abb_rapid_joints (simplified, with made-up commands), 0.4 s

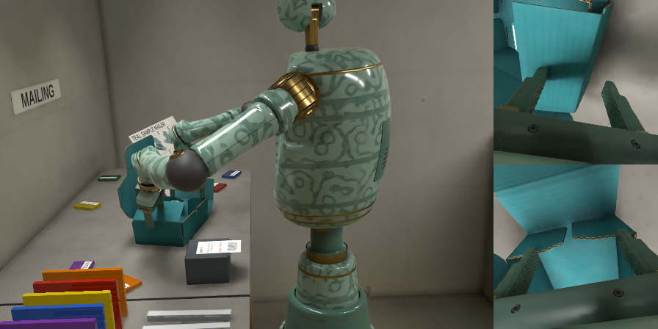R joints 67 15 -79 77 98 -106 -1, 484 -59 87, 0 0 -100, -100 -8 0, 97. L joints 56 51 -71 102 92 -66 68, 473 185 106, 22 -43 -88, -2 90 -44, 70. Torso joints 433. Base. Camera -268 1458 634, 32 -91 -26, -95 -32 -5
T_ROB_R: MoveAbsJ [66.8,15.2,-79.2,77.3,98.1,-105.8,-0.9], v10, fine, tool0;
T_ROB_R: g_MoveTo 96.7;
T_ROB_L: MoveAbsJ [56.4,51.4,-71.4,102.2,92.2,-66.2,67.6], v10, fine, tool0;
T_ROB_L: g_MoveTo 69.7;
Set_torso [432.7];
Set_base [0.0,0.0,0.0];

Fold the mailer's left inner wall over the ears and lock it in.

T_ROB_R: MoveAbsJ [65.6,15.4,-79.5,77.3,95.7,-104.2,-1.7], v20, fine, tool0;
T_ROB_R: g_MoveTo 97.0;
T_ROB_L: MoveAbsJ [56.3,46.5,-72.9,101.3,85.9,-66.5,73.3], v100, fine, tool0;
T_ROB_L: g_MoveTo 60.7;
Set_base [0.1,0.0,0.0];
